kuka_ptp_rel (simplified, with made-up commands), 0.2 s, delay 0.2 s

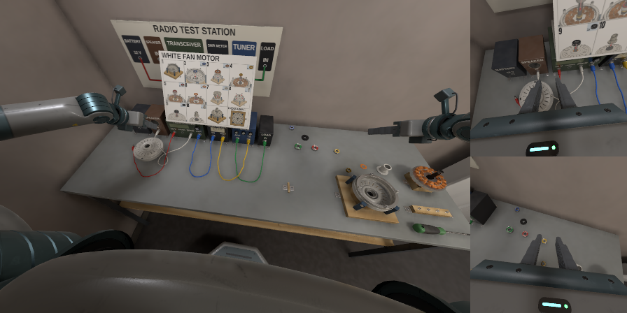R joints 110 79 -120 113 -113 42 34, 644 -470 230, 65 12 -75, 18 -98 0, 37. L joints 99 81 -115 121 -128 52 57, 592 479 169, 58 3 -81, 5 -100 0, 37. Torso joints 749. Base. Camera 126 11 665, 58 9 -81, 15 -99 0

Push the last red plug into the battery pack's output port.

R: PTP_REL {A1 -0.02, A2 -0.03, A3 -0.01, A4 -0.06, A5 0.03, A6 -0.03, A7 -0.02}
L: PTP_REL {A1 -1.59, A2 3.29, A3 0.59, A4 -3.61, A5 3.28, A6 -1.58, A7 -6.23}
